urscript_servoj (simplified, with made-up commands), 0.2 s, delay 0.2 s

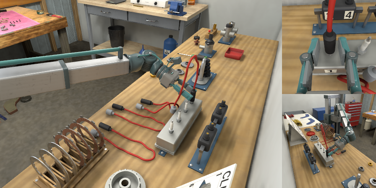R joints 38 85 218 218 -65 -63 -97, 714 -755 952, -16 -90 -41, -98 18 0, 33. Torso joints 634. Base. Camera -3 -822 1438, 76 30 -58, 37 -93 0
servoj([0.6652, 1.4824, 0.218, 0.218, -1.1392, -1.0929, -1.6985])
rq_move(168)
set_torso([0.634])
set_base([0.000, 0.000, 0.0000])

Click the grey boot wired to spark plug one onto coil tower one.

servoj([0.6473, 1.4925, 0.212, 0.212, -1.1283, -1.1136, -1.7002])
set_base([0.000, 0.000, -0.0004])
